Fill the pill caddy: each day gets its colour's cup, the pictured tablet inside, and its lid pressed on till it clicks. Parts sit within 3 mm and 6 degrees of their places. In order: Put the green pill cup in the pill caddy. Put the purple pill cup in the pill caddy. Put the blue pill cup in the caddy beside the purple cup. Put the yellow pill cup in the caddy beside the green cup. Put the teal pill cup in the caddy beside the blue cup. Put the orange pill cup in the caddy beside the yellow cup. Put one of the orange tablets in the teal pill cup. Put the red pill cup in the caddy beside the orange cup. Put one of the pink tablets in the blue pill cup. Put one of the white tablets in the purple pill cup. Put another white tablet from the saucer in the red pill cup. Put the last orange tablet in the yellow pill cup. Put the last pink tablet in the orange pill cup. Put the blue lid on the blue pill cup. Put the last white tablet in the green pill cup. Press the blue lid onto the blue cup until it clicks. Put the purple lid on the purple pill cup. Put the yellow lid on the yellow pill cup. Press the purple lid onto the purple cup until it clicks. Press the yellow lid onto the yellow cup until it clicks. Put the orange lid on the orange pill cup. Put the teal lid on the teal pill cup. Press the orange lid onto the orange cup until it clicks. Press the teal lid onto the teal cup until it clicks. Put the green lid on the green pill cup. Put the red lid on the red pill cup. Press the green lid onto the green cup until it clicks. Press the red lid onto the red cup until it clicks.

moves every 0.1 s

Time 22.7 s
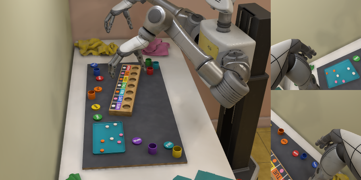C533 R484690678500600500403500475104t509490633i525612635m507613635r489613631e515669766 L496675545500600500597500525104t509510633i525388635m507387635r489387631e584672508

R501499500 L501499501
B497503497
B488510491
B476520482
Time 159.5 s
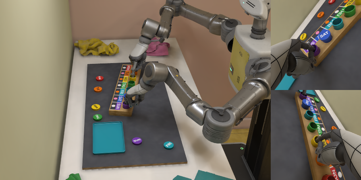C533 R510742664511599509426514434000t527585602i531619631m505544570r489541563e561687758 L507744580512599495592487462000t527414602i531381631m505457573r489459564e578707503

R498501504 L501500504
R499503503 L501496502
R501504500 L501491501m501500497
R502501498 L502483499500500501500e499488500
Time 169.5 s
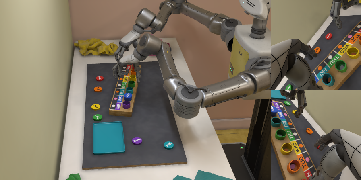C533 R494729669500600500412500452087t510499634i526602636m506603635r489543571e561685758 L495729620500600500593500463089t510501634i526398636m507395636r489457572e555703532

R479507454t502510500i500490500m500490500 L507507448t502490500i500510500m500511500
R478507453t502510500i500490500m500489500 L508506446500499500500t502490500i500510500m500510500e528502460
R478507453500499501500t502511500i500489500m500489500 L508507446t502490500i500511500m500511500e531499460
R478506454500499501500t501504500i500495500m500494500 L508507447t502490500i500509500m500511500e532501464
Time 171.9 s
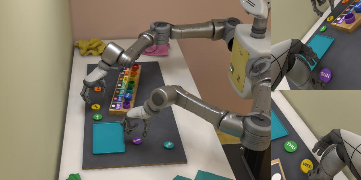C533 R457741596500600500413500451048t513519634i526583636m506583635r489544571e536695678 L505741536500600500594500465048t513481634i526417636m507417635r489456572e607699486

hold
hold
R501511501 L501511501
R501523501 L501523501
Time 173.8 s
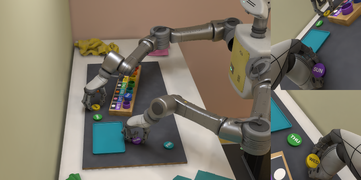C533 R457752596500600500413500451037t514523634i526576636m507577635r489544571e536702679 L505752536500600500594500465037t514475634i526421635m507422635r489456569e607705486

R501501502 Lt500496500i500505500r500500497
R501497502r500500497 L501496500t500496500r500500497
R501491502r500500497 L501490500t500496500r500499497
R501485501 L501482501t500496500
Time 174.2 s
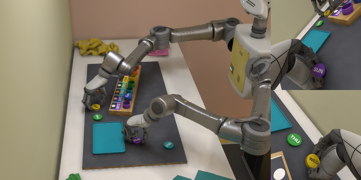C533 R457751596500600500413500451036t514524634i525576636m507576635r489544568e536701679 L505751536500600500594500465036t514475634i526423636m507424635r489456566e607704486

R503482503 L501478503t500496499i500502499m500502500
R509485510t500505499r500501498 L500483510t500495499
R516488520e496492529 L497488519t500495499
R524488532 L494490531
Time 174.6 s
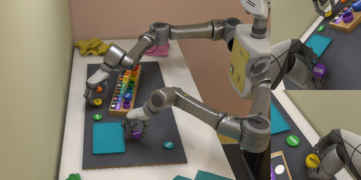C533 R460745600500600500413500451036t514524634i525576636m507576635r489544565e535698686 L504744540500600500594500465036t514475634i526423635m507424635r489455565e605702487

R531485540 L492487540500501500500
R535483544 L491486544
R536482545 L491485544
R535483544500501499500 L492486543e468502519
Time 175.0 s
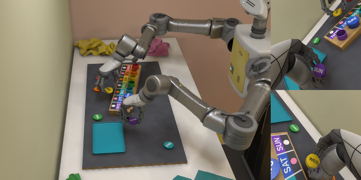C533 R473739617499600500413499451036t514524634i525576636m507576635r489545565e536694710 L500739557500600500594500465036t514475634i526423635m507424635r489455565e593705493

R535483543 L492486543500501501500e467499521
R535483544 L491486544
R536485545501500498500 L491487544
R535489544e520488544 L491487543
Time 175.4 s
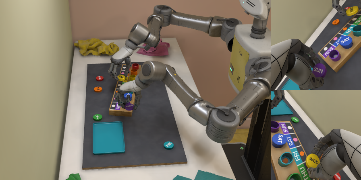C533 R488732635499600499412499452036t514524634i525576636m507576635r489545565e543691731 L496733575500600500593500464036t514475634i526423635m507424635r489455565e579704502

R534495542 L492490541
R529499535 L494494535500501500500
R521500526 L495497525
R512500513 L498499513
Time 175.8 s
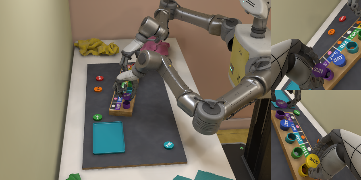C533 R499731649499600500412499452036t514524634i525576636m507576635r489545565e551688746 L493731589500600500593500463036t514475634i526423635m507424635r489455565e570704511

R505500504
Rt500505500i500499500
Rt500505500
Rt500505499
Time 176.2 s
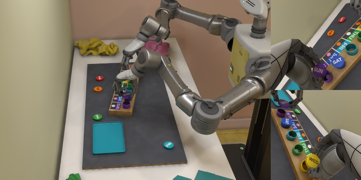C533 R500731650500600500412500452036t514524634i526576636m507576635r489545565e552688747 L493731590500600500593500463036t514475634i526423635m507424635r489455565e569704512

Rt499505499
Rt499505499 L501499499
Rt499505499
R501499499t499505499
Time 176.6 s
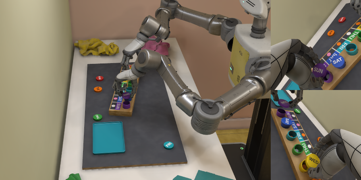C533 R500731650500600500412500452036t514524634i526577636m507576636r489545565e552688747 L493731590500600500593500463036t514475634i526423635m507424635r489455565e569704512

Rt499505499
Rt499505499
Rt499505499
R502504500501501503500t499505499 L502504499500500502500
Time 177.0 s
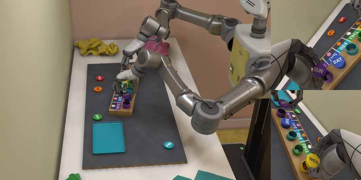C533 R500731650500600500412500452036t514524634i526577636m507576636r489545565e552688747 L493731590500600500593500463036t514475634i526423635m507424635r489455565e569704512

R503513499503501507500t499505499 L503513497501500505500
R504518498504500507500t499505499 L503518497501500506500
R503516498503500505500t499505499 L503516498502500504500
R502512500502500503500t499505499 L501511500502500502500
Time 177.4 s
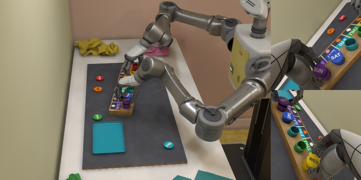C533 R501738650492600505412495453036t514524634i526577636m507576636r489545565e551692746 L493738589493600502593507463036t514475634i526423635m507424635r489455565e572710509

R501508501t499505499 L501507501
R500504501t499505499 L500504501
R499502501t499505499 L500502502
R499501502500500499500t499505499 L500501502499500500500
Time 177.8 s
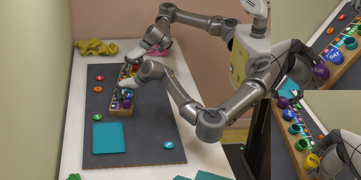C533 R500740650491599505412495452036t514524634i526577636m507576636r489545565e551694746 L493740589493600503593507463036t514475634i526423635m507424635r489455565e573712509

R500501502499500498500t499505499 L500501502498500499500
R501501501497500497500t499504499 L500501501497500497500
R501501500496500496500t499504500 L501501500496500496500
R501500500497500496500t499505500 L501500500496500497500
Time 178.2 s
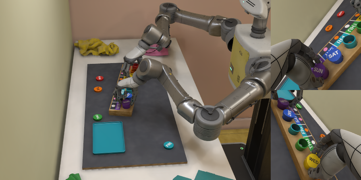C533 R500741650496600501412497453036t514524634i526576636m507576636r489545565e552695747 L493741589497600498593502463036t514475634i526423635m507424635r489455565e571711511

R501499500498500498500t499505500
Rt499505499
Rt499505499
Rt499505499
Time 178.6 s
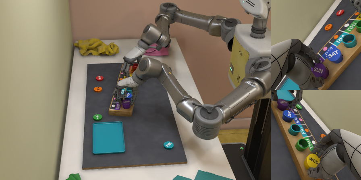C533 R500741650497600500412497453036t514524634i526576636m507576636r489545565e552695748 L493740589498600497593501463036t514475634i526423635m507424635r489455565e570710512

R501500500t499502500m500498500 L501500500t500498500i500501500m500501500
R501501501t500500501i500499500m500499500 Lt500499500i500501500m500501500
Rt500499500i500501500m500501500 L501500500t500501500i500499500m500499500
Li500499500
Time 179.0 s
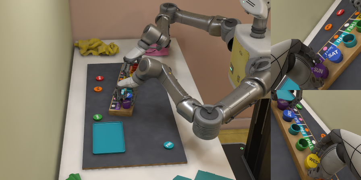C533 R500741650497600500412497453038t514523635i526577636m507577636r489545565e552695748 L493741589498600497593501463038t514476634i526422635m507423635r489455565e570710512

Rt500499500i500502500m500502500 Lt500501500i500498500m500498500
Ri500502500 Lt500501500i500498500
R501495500500500499500t499495500i500505500m500505500 L501495500501500499500t499505500i500495500m500495500
R501488500500500498500i500505500m500505500r500499503 L500488500503500498500i500496500r500501503
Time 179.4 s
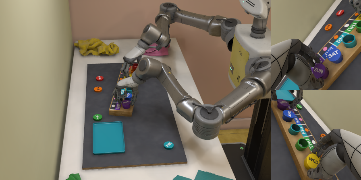C533 R500740650498600500412498453045t513520635i526581636m507580636r489545565e552695748 L493740590499600498593500463044t514479634i526418635m507419635r489455565e570710512

R508486504500500497500t500497499r500499505 L508486497i499498500r500501505
R521491511r500499505e510489514 L523492492r500501505
R524499513r500500503 L526500491
R515505507r500500502 L516506496r500500502
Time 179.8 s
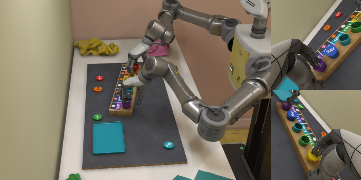C533 R507738654500600500412500453049t513518634i526583636m507583636r489543570e555691752 L500737587499600500593501463048t513481634i525417635m507417635r489456570e574708507

R504511502 L504511500501500499500
R499515501 L500515500
R500516501m500501500 L500515499
R500518501m500502500 L500517499m500498501
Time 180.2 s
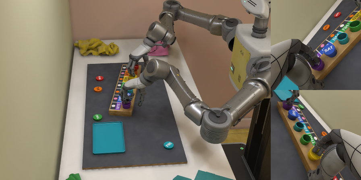C533 R508739654497600499412497452048t513518634i526582635m507582635r489543571e556693753 L501739587497600501593503463047t513481634i525418635m507418634r489456571e576711506

R499519501i500501500 L499518499i500498501m500498501
R500518501m500502501
R500514501m500503502 L500513498m500497502
R501507501 L501507498m500496502
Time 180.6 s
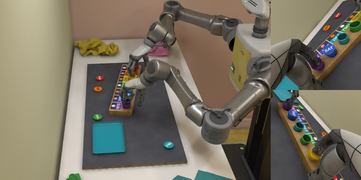C533 R508740654497600498412496453048t513518634i526582634m506582634r489543571e556694753 L501739587496600502593504463047t513481634i525418635m507418634r489456571e576711506

R502501501 L502501498i500497501
R502494501i500501501m501503502 L502495497e498488500
R498490499i500501501m501503502 L506491492m500497502
R490488495i500500501 L511488485
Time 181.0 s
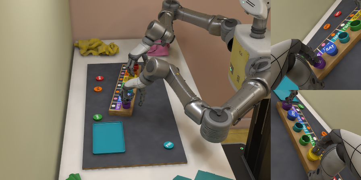C533 R506737654500600500412500453050t513518634i526584636m507585636r489543571e555692752 L502737585500600501593501463050t513481634i525416636m507415637r489456571e577708505

R480490491i500499500m500499499 L519490475499502500500i500501500m500501500
R470495488500499500500 L525495464499503500500m500502499
R462499486m499498499 L528498457500504499500
R459500485e483502473 L529499455500504499500m500501499
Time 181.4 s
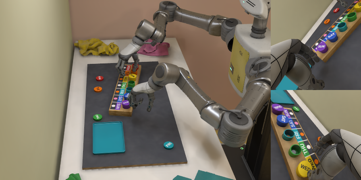C533 R493736649501600500412501452049t513518634i526583636m507583635r489543571e550691745 L512735569500600500591500459049t513482634i525416636m507416636r489456571e590703494

R460500485e484501473 L530500455500503500500
R460499485 L530499456500503500500
R460500486500499501500 L530499456500504499500
R459502486 L529499456500504499500
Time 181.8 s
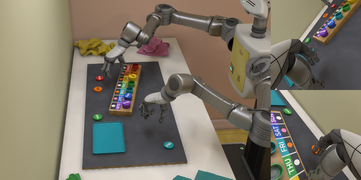C533 R476736642501600500413501451048t513518634i526583636m506583635r489543571e544692733 L524736550499600500589501454049t513482634i525416636m507417635r489456571e613694484

R459505486 L529503456500503499500
R460511486 L530510456500503500500
R464512488 L527513461500503500500
R472511491 L521511470
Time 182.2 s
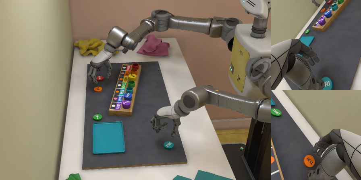C533 R460740637502600500413502451048t513518634i526583636m506583635r489543571e538695719 L535740533499600500587501450049t513482634i525416636m507417635r489456571e635680482

R482506495 L513507481500501499500
R492503499
R499500501e500500499
Re500499500
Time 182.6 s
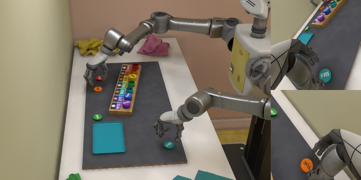C533 R456741636501600500413501451048t513518634i526583636m506583635r489543571e537696715 L537741529500600500586500450049t513482634i525416636m507417635r489456571e639676483

hold
L501499500
hold
hold
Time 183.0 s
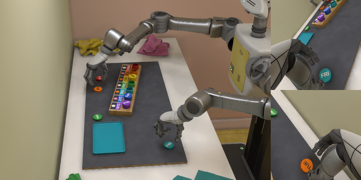C533 R456741635500600500413500451048t513518634i526583636m506583635r489543571e537695715 L537741529500600500586500450049t513482634i525416636m507417635r489456571e639676483

R501511501 L501511501e496512499
R501523501 L501523501
R500526501 L501525501
R500518501 L501517500
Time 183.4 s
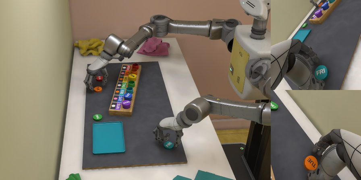C533 R456750635501600500413501451048t513518634i526583636m506583635r489543571e537700715 L537750529500600500586500450049t513482634i525416636m507417635r489456571e638680482

R502511501 L502511501
R502505501 L501506501
R501502501
hold
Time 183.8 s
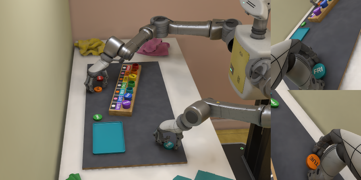C533 R456752635500600500413500451048t513518634i526583635m506583635r489543571e537702715 L537752529500600500586500450049t513482634i525417636m507417635r489456571e638681482

Li500501500
hold
Rt500501500i500498500m500499500 Lt500498500i500502500m500502500
R501502501t501505500i500495500m500495500 L501501501t501495500i500506500m500505500
R501503502t501508500i500491500m500492500 L501502501t501491500i500509500m500508500
R501503502t502510500i500490500 Lt502489500m500505500
Rt500503500i499496500m500499500r500500499 Lt501494499m500505500
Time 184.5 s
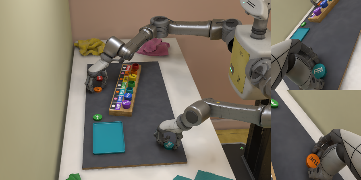C533 R456752635499600500413499451038t514524634i526580636m506577635r489543571e537703715 L537752529500600500586500450040t514479635i526422636m507424635r489456571e638682482

Rt500502499i499496499m500499499r500500497 Lt501493499i500506499m500504500
Rt500504499i499495499m500496499 Lt501493499
Rt500504499r500500497 Lt500495499i500503499m500501499
R501502502t500504500r500500497 L501501501t501493499i499503499m500501499r500500497
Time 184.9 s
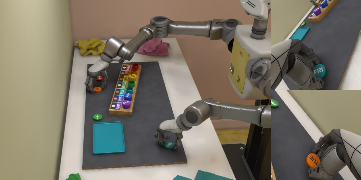C533 R456752635499600499413499451037t514525634i526580636m506577635r489543568e537703715 L537752529500600500586500450036t514478634i526425635m507426635r489456571e638682482

R501498502t500504500r500501497 L501497501t501493499
R502492502t500504500 L501491501r500500497
R502483501t500504499m500496499 L501485501m500502500r500500497
R503477502 L501484502
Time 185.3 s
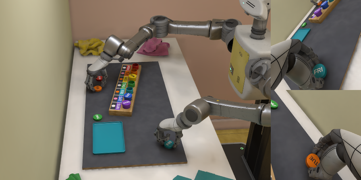C533 R456749636500600500413500451036t514524634i526577636m506576635r489544565e537701715 L537749529500600500586500450036t514477634i525425635m507426635r489456567e638680482

R508482505t500505499i500499500m500497499 L497489510
R514489510 L491495521500499500500t500494499i500504500r500499498
R521492515e507493524 L485499535
R527490520t500505499 L481499545500498500500
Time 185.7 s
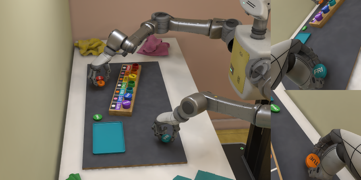C533 R461743639500600500413500451036t514525634i526577636m506576635r489544565e539698722 L533747537500600500587500450035t514477634i526425636m507426635r489455565e632686482

R532488521t499505499 L480499549500498501500
R533487522t499505499 L479497549500497501500
R532488521t499505499 L479494549
R532488521t499505499 L479490549500498500500
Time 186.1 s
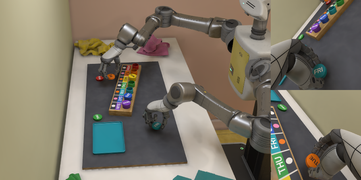C533 R474739647499600500413499451035t514525634i526577636m506576635r489544565e545695736 L524746557500600500589500454035t514477634i526425636m507426635r489455564e612702484

R532489522500501499500t499505499 L479486549499498501500
R532488522t499505499 L479484549499498501500
R532488522t499505499 L479483549500498501500
R532488521t499505499e518488525 L480483549500498500500
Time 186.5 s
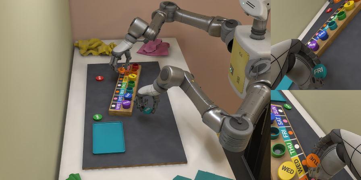C533 R487734656499600500412499452035t514525634i526577636m506576635r489544565e552692747 L515740577500600500590500456035t514477634i526425636m507426635r489455564e589709495

R532490521t499505499 L479483549500497500500
R531492520t499505499 L479483548
R526496517t499505499 L479485548500498501500
R519498512t499505499 L480485548500498501500
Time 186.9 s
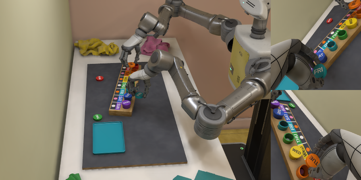C533 R499731664499600500412499452035t514525634i526577636m506576635r489544565e560688757 L506733598501600500591499459035t514477634i526425636m507426635r489455564e570708512

R510499506t499505499 L480491548500497501500e465494543
R504499502t499505499 L480496546
Rt499505499 L483499538501498501500
Rt498505499 L488499527
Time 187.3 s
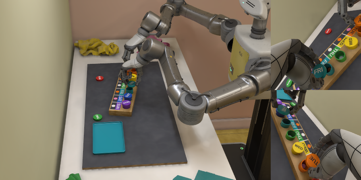C533 R502731666500600500412500452035t514525634i526577636m506576635r489544565e562688759 L498731617501600499593499463035t514477634i526425636m507426635r489455564e557706529

Rt498505499 L495499513
Rt498505499
Rt498505499 L501499499
Rt498505499
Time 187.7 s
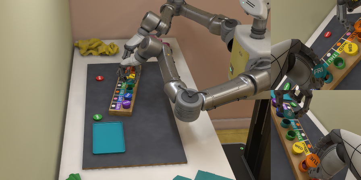C533 R502731666500600500412500452035t514525634i526577636m506576635r489544565e562687759 L496731621500600500593500463035t514477634i526425636m507426635r489455564e555706533

Rt498505499
Rt498505499
R501499499t498505499 L501500499
Rt498505499 L501500498
Rt498505499
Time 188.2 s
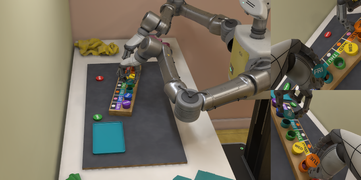C533 R502731666500600500412500452035t514525634i526577636m506576635r489544565e562687759 L496731621500600500593500463035t514477634i526425636m507426635r489455564e555706532

R501499499t498505499
Rt498505499
Rt498505499
R502504500498501502500t498504499 L502504499500500503500
R504513502495501505500t498504499 L503512498501500507500
